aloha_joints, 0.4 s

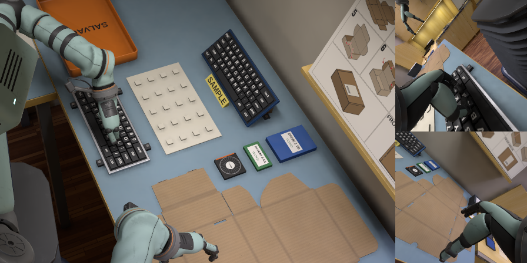R joints 71 96 -38 138 -132 92 -140, 445 -260 202, 0 0 -100, 100 0 0, 81, tips 13 -10 103, 18 89 104, 3 90 105. L joints 27 72 -26 131 105 -69 -11, 372 197 14, 1 0 -100, -18 98 0, 6, tips 14 -25 90, 15 -51 92, 5 -37 57. Torso joints 161. Base. Camera 238 -795 1393, 21 56 -80, 96 -26 7
[0.479, 1.258, -0.451, 2.287, 1.830, -1.210, -0.185, 0.07, 0.014, -0.025, 0.090, 0.015, -0.051, 0.092, 0.005, -0.037, 0.057, 1.231, 1.678, -0.659, 2.417, -2.299, 1.605, -2.449, 1.00, 0.013, -0.010, 0.103, 0.018, 0.089, 0.104, 0.003, 0.090, 0.105, 0.161, 0.000, 0.000, 0.000]

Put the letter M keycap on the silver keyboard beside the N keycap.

[0.476, 1.256, -0.452, 2.286, 1.827, -1.209, -0.188, 0.10, 0.014, -0.023, 0.090, 0.015, -0.053, 0.092, 0.005, -0.037, 0.057, 1.231, 1.678, -0.659, 2.417, -2.299, 1.606, -2.450, 1.00, 0.013, -0.010, 0.103, 0.018, 0.089, 0.104, 0.003, 0.090, 0.105, 0.161, 0.000, 0.000, 0.000]
